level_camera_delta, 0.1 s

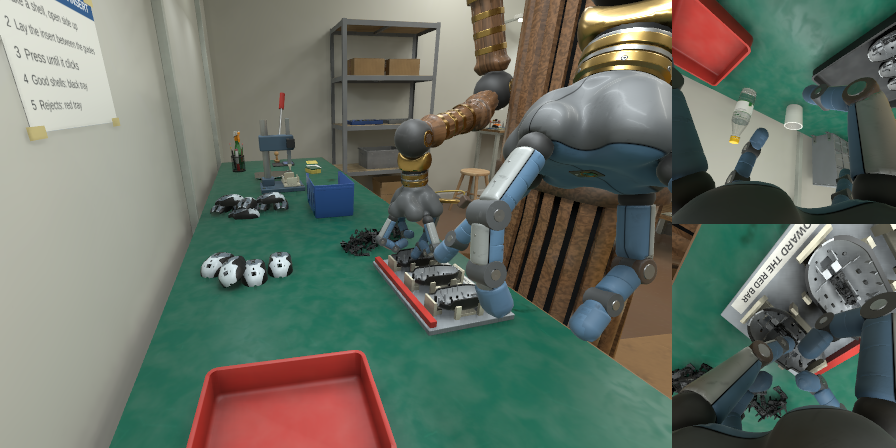R 196 356 745, 10 99 3, -96 11 -25, 8, tips 0 7 175, 34 0 132, 0 34 132, -34 0 132. L 162 152 220, -31 89 -33, 91 38 17, 72, tips 0 46 179, 146 0 158, 0 -46 179, -146 0 158. Camera 401, -1 35 94, 100 1 0

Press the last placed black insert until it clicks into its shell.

R500517500500500500509t500492505i500500500m500500501r500499500 L500500500500500500499t500500500i499500501m500500500r500500500
